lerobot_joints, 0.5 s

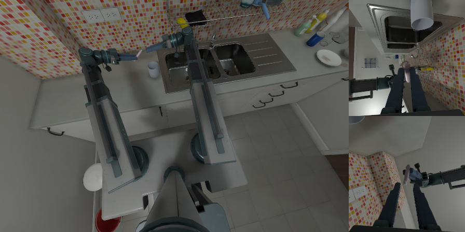R joints 5 99 99 77 -92 -68, 656 11 1161, 4 97 -23, -92 13 38, 28. L joints 15 75 88 69 -91 -87, 649 102 1130, 23 -90 -36, 96 26 -6, 12. Torso joints 727. Camera 18 -11 1652, 36 -8 -93, -21 -98 0
{"right_j1.pos": 4.9, "right_j2.pos": 98.6, "right_j3.pos": 98.6, "right_j4.pos": 76.6, "right_j5.pos": -92.5, "right_j6.pos": -67.9, "right_grip.pos": 35, "left_j1.pos": 15.1, "left_j2.pos": 75.4, "left_j3.pos": 87.9, "left_j4.pos": 68.8, "left_j5.pos": -90.9, "left_j6.pos": -87.0, "left_grip.pos": 15, "t1.pos": 727.3}

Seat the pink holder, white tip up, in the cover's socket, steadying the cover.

{"right_j1.pos": 4.9, "right_j2.pos": 99.1, "right_j3.pos": 99.1, "right_j4.pos": 76.6, "right_j5.pos": -92.5, "right_j6.pos": -67.9, "right_grip.pos": 35, "left_j1.pos": 15.4, "left_j2.pos": 77.9, "left_j3.pos": 90.4, "left_j4.pos": 72.0, "left_j5.pos": -92.2, "left_j6.pos": -90.6, "left_grip.pos": 11, "t1.pos": 727.3}
